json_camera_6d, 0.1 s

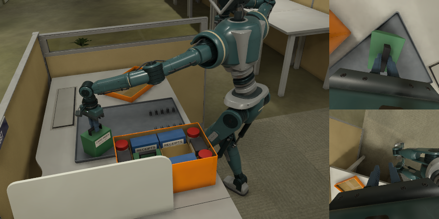R 371 -473 1907, 4 84 54, 74 34 -58, 26. L -330 89 1418, 4 85 53, -80 -29 53, 16. Base. Camera 949, -4 -85 -53
{"right": {"position": [0.371, -0.473, 1.907], "rotation": [0.673, -0.420, 0.609, 0.739, 0.339, -0.583], "gripper": 0.026}, "left": {"position": [-0.330, 0.089, 1.418], "rotation": [-0.600, 0.439, -0.669, -0.799, -0.291, 0.526], "gripper": 0.016}, "base": [0.000, 0.000, 0.000]}

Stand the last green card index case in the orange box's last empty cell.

{"right": {"position": [0.371, -0.473, 1.907], "rotation": [0.673, -0.420, 0.609, 0.738, 0.339, -0.583], "gripper": 0.026}, "left": {"position": [-0.331, 0.075, 1.409], "rotation": [-0.600, 0.439, -0.669, -0.799, -0.292, 0.525], "gripper": 0.010}, "base": [0.000, 0.000, 0.000]}
